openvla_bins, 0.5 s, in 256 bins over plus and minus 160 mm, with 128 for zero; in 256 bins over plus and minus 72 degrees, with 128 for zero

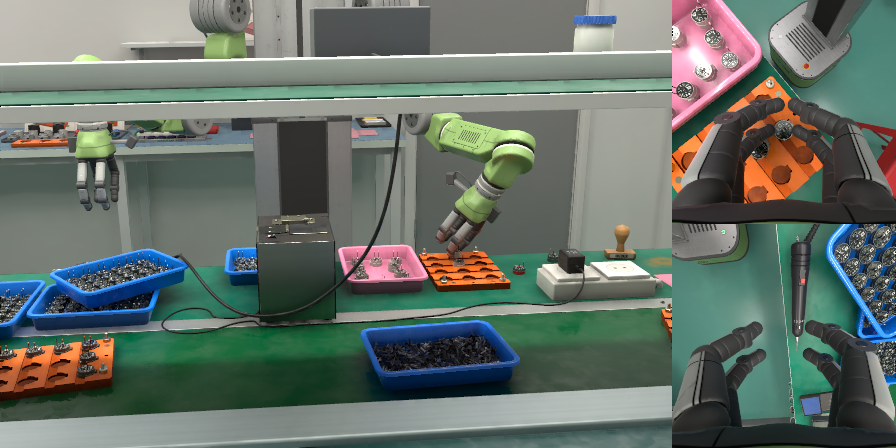R -494 -51 1547, 3 96 28, 1 28 -96, 47, tips 18 -31 146, 18 31 146, -18 31 146, -18 -31 146. L 247 42 1592, -42 73 54, 59 -23 77, 3, tips 18 11 145, 18 -7 144, -18 -18 147, -18 18 147. Base. Camera 525, -1 -96 -27

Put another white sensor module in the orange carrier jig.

128 128 128 128 128 128 95 128 128 128 128 128 128 128 128 128 128 128 128 127 131 129 128 128 128 5 128 128 128 128 128 128 128 128 128 128 128 128 128 128 128
